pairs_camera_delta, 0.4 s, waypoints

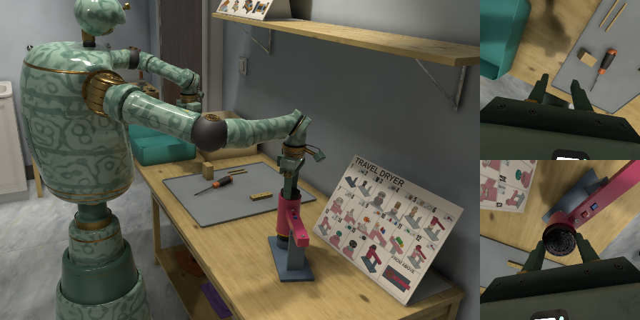R 155 93 1336, -3 92 38, -39 34 -86, 58. L -216 -131 1847, -3 93 37, 71 28 -65, 44. Base. Camera 792, 3 -93 -38

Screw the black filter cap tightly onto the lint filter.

R: position x=-1 y=-1 z=+0 rotation rx=-0.1 ry=+1.1 rz=+0.4 grip=+15 | L: position x=+0 y=+0 z=+0 | base forward=+0 left=+0 turn_left=+0.0
